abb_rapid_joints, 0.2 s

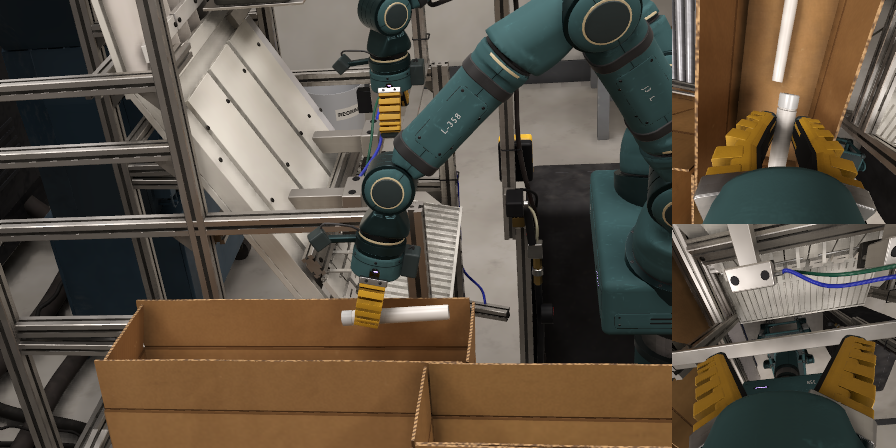R joints -11 26 14 100 -27 66 38, 510 -59 1098, 0 0 -100, 0 -100 0, 87. L joints -7 18 -28 114 -26 31 2, 509 366 1007, 23 13 -96, 5 -99 -12, 19. Torso joints 95. Camera 267 1509 1829, 20 -84 -50, -98 -16 -12
T_ROB_R: MoveAbsJ [-11.3,25.9,14.2,100.0,-26.8,66.0,38.0], vmax, fine, tool0;
T_ROB_R: g_MoveTo 87.0;
T_ROB_L: MoveAbsJ [-7.3,17.7,-27.5,113.7,-25.7,30.9,1.9], vmax, fine, tool0;
T_ROB_L: g_MoveTo 18.8;
Set_torso [94.7];

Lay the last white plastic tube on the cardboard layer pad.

T_ROB_R: MoveAbsJ [-11.3,25.9,14.2,100.0,-26.8,66.1,38.0], vmax, fine, tool0;
T_ROB_L: MoveAbsJ [0.5,21.8,-24.9,114.2,-22.0,22.4,-5.3], vmax, fine, tool0;
T_ROB_L: g_MoveTo 14.0;
